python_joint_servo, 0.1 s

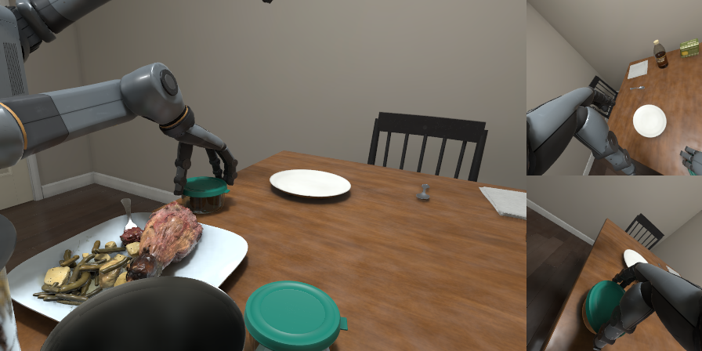R joints 21 69 -35 134 46 -61 34, 502 -165 55, 3 -1 -100, 86 50 2, 96, tips 17 -10 123, 29 102 125, 6 102 125, -17 95 121. L joints 118 32 -67 54 -100 92 -133, 602 -73 433, 0 0 -100, -100 0 0, 96, tips 17 13 122, 29 -106 123, 6 -107 125, -18 -107 121. Torso joints 522. Camera 422 -839 294, 29 91 -31, 96 -29 4
right.servo_j([0.360, 1.196, -0.608, 2.343, 0.798, -1.070, 0.585])
right.gripper.move(0.096)
right.move_thumb(0.017, -0.010, 0.123)
right.move_index(0.029, 0.102, 0.125)
right.move_middle(0.006, 0.102, 0.125)
right.move_ring(-0.017, 0.095, 0.121)
left.servo_j([2.057, 0.553, -1.161, 0.938, -1.738, 1.611, -2.320])
left.gripper.move(0.096)
left.move_thumb(0.017, 0.013, 0.122)
left.move_index(0.029, -0.106, 0.123)
left.move_middle(0.006, -0.107, 0.125)
left.move_ring(-0.018, -0.107, 0.121)
torso.move(0.522)

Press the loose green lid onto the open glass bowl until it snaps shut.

right.servo_j([0.348, 1.188, -0.618, 2.332, 0.779, -1.052, 0.582])
right.gripper.move(0.081)
right.move_thumb(0.017, -0.003, 0.124)
right.move_index(0.029, 0.098, 0.126)
right.move_middle(0.006, 0.097, 0.125)
right.move_ring(-0.017, 0.094, 0.121)
left.servo_j([2.056, 0.550, -1.162, 0.933, -1.739, 1.610, -2.323])
